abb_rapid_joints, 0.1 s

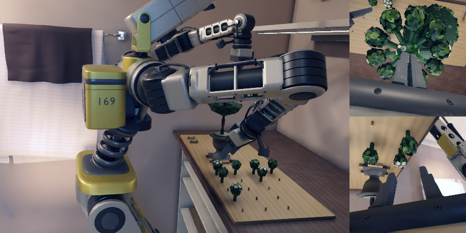R joints 110 45 -129 120 -52 36 110, 331 -68 904, -17 59 -79, -92 -37 -8, 42. L joints 114 24 -87 89 -68 103 -126, 427 74 1122, 0 0 -100, 24 97 0, 4. Torso joints 387. Base. Camera -163 -886 1255, 33 91 -25, 94 -33 6
T_ROB_R: MoveAbsJ [110.0,45.4,-129.2,120.4,-52.0,35.8,110.3], vmax, fine, tool0;
T_ROB_R: g_MoveTo 41.6;
T_ROB_L: MoveAbsJ [114.3,24.1,-86.7,88.7,-67.6,103.1,-126.2], vmax, fine, tool0;
T_ROB_L: g_MoveTo 3.8;
Set_torso [387.4];
Set_base [0.0,0.0,0.0];

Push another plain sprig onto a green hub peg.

T_ROB_R: MoveAbsJ [104.3,41.7,-129.1,117.5,-57.2,36.0,116.1], vmax, fine, tool0;
T_ROB_L: MoveAbsJ [114.3,24.2,-86.7,88.8,-67.7,103.0,-126.2], vmax, fine, tool0;
T_ROB_L: g_MoveTo 0.0;
Set_base [0.1,0.0,0.0];
